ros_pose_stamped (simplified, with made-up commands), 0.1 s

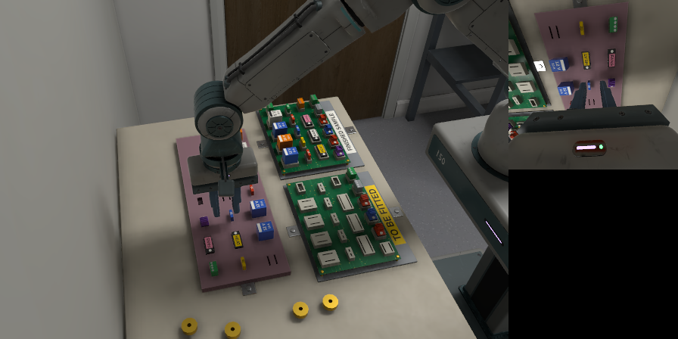R 636 -9 49, -1 0 -100, 100 0 -1, 25. Base. Camera 711 566 730, -15 -69 -71, -98 22 0
pose: {position: {x: 0.6363, y: -0.0088, z: 0.0487}, orientation: {x: -0.707, y: -0.707, z: 0.003, w: 0.003}}
gripper: {position: 0.0250}
base: {forward: 0.0000, left: 0.0000, turn_left: 0.000}

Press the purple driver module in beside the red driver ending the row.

pose: {position: {x: 0.6721, y: -0.0207, z: 0.0485}, orientation: {x: -0.707, y: -0.707, z: 0.001, w: 0.001}}
base: {forward: -0.0002, left: 0.0000, turn_left: 0.000}
